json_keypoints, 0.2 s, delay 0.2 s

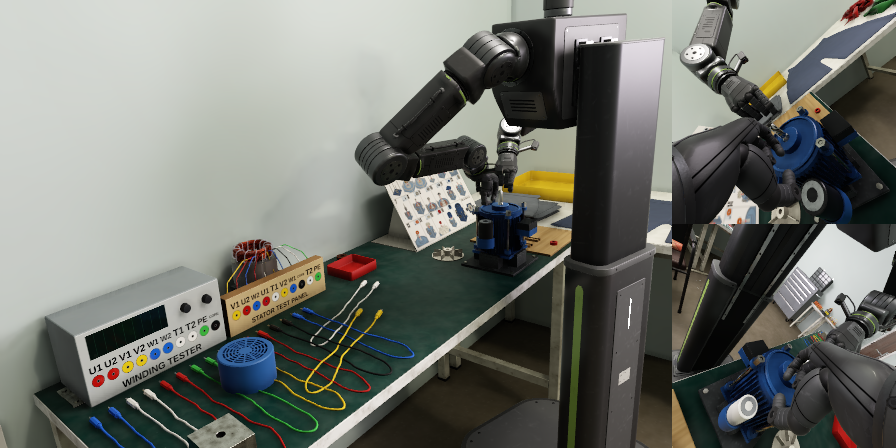R 273 -112 199, -6 9 -99, -60 79 11, 10, tips 14 23 91, 15 56 92, 5 36 62, -8 34 56, -18 32 50. L 237 13 198, 3 -9 -100, -34 93 -10, 11, tips 14 -23 90, 14 -56 92, 5 -36 62, -8 -34 55, -18 -33 50. Base. Camera -779 1151 627, 81 -50 -29, -55 -83 -8
{"right": {"points": [279.6, -123.2, 318.3, 281.6, -124.2, 197.3, 263.7, -100.3, 200.6], "thumb": [13.9, 23.4, 90.8], "index": [14.7, 55.9, 92.0], "middle": [5.1, 36.2, 62.0], "ring": [-8.0, 33.9, 55.7], "little": [-18.0, 32.5, 50.0]}, "left": {"points": [233.1, 24.2, 317.9, 232.0, 27.6, 197.0, 242.6, -1.2, 200.0], "thumb": [14.2, -22.7, 90.2], "index": [14.3, -56.1, 91.6], "middle": [5.5, -36.3, 62.4], "ring": [-8.0, -33.8, 55.3], "little": [-17.6, -33.2, 49.9]}, "base": [0.0, 0.0, 0.000]}

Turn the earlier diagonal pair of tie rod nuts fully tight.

{"right": {"points": [255.7, -120.6, 317.3, 258.1, -121.6, 196.4, 232.2, -106.4, 199.5], "thumb": [14.0, 23.3, 90.7], "index": [14.7, 55.4, 92.0], "middle": [4.8, 36.4, 61.8], "ring": [-8.0, 34.0, 54.9], "little": [-17.7, 32.6, 49.5]}, "left": {"points": [251.8, 23.2, 316.5, 250.3, 25.6, 195.6, 274.1, 6.3, 198.8], "thumb": [14.1, -22.7, 90.2], "index": [14.3, -55.9, 91.3], "middle": [5.5, -36.4, 61.8], "ring": [-8.1, -33.9, 55.4], "little": [-17.4, -33.2, 49.9]}, "base": [0.0, -0.1, 0.000]}
